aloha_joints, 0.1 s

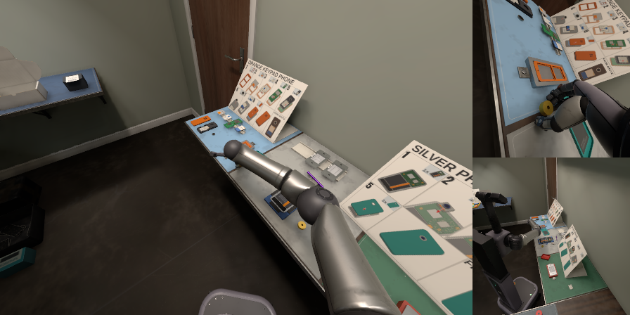R joints 75 4 95 61 -141 -75 76, 623 72 14, 0 0 -100, 98 -22 0, 37, tips 13 15 105, 18 64 105, 3 64 106, -10 64 102. Torso joints 715. Base. Camera 130 12 587, 67 10 -73, 15 -99 0
[1.312, 0.061, 1.655, 1.056, -2.454, -1.302, 1.322, 0.46, 0.013, 0.015, 0.105, 0.018, 0.064, 0.105, 0.003, 0.064, 0.106, -0.010, 0.064, 0.102, 0.715, 0.000, 0.000, 0.000]

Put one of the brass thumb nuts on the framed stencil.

[1.312, 0.061, 1.655, 1.056, -2.454, -1.302, 1.322, 0.33, 0.013, 0.021, 0.105, 0.018, 0.060, 0.105, 0.003, 0.058, 0.106, -0.010, 0.060, 0.102, 0.715, 0.000, 0.000, 0.000]
